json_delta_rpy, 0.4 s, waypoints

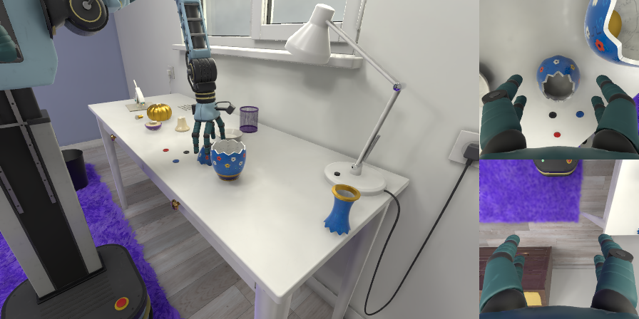R 554 27 366, 0 0 -100, 0 100 0, 112, tips 19 -66 131, 19 66 131, -19 66 131, -19 -66 131. L 207 491 62, 6 3 -100, 52 -86 0, 108, tips 19 62 131, 19 -62 131, -19 -62 131, -19 62 131. Camera 817 103 371, -68 57 -46, 64 77 2

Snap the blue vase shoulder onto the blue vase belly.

{"right": {"position": {"x": 0.0, "y": 0.4, "z": 0.0}}, "left": {"position": {"x": 1.3, "y": 1.5, "z": -39.2}, "rotation": {"roll": 0.1, "pitch": 0.0, "yaw": 0.0}, "index": {"index_x": 0.0, "index_y": 0.0, "index_z": -0.1}, "middle": {"middle_x": 0.0, "middle_y": 0.0, "middle_z": -0.1}, "ring": {"ring_x": 0.0, "ring_y": 0.5, "ring_z": -0.1}}}
